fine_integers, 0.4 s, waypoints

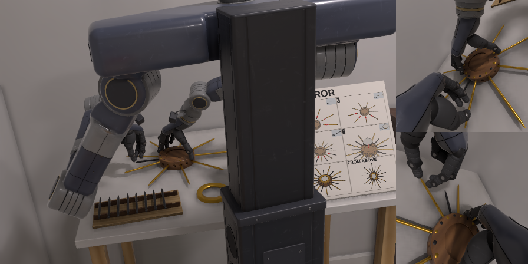R 538 83 831, -3 1 -100, 76 65 -2, 96, tips 15 -20 119, 21 112 121, 4 111 123, -13 106 122, -28 99 105. L 491 211 871, 1 1 -100, -80 59 0, 10, tips 15 -34 124, 24 -59 125, 6 -60 125, -10 -41 66, -22 -39 59. Base. Camera -773 248 1479, 90 -17 -40, -22 -97 -9
53798,8257,83057,-13046,-28194,118,9600,1456,-2013,11905,2101,11227,12140,403,11141,12307,-1269,10649,12158,-2777,9947,10489,49107,21076,87072,-14081,27915,100,1024,1496,-3427,12439,2386,-5945,12536,588,-5957,12492,-970,-4074,6580,-2157,-3905,5950,0,0,0

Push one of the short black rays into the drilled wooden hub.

53571,7991,83570,-17033,-26069,227,9600,1452,-2643,11496,2095,12555,11208,400,12141,11585,-1272,11984,11312,-2785,11613,9307,43358,19636,87062,-9729,29756,31,1043,1458,-3478,12449,2386,-5902,12537,586,-5964,12490,-971,-3977,6577,-2148,-3891,5955,11,-20,-5
